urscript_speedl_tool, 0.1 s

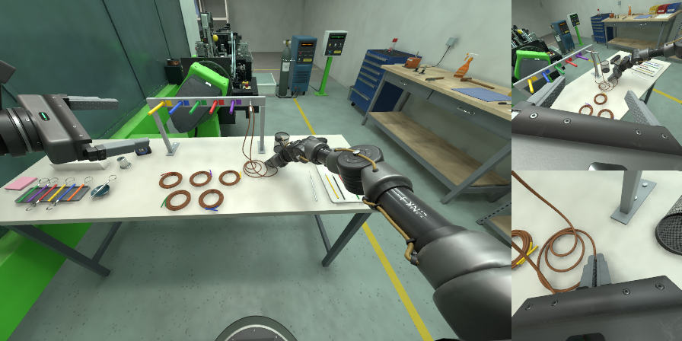R 62 572 680, -54 70 48, 66 0 75, 4. L -266 166 322, 54 31 78, 67 40 -62, 110. Camera 1442, 0 68 73, 100 0 0

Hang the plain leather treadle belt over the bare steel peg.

speedl(in_tool([0.000, 0.000, 0.000, 0.00, 0.00, 0.00]), a=5) # right
rq_move(255) # right
speedl(in_tool([0.000, 0.000, 0.000, 0.00, 0.00, 0.00]), a=5) # left
rq_move(0) # left
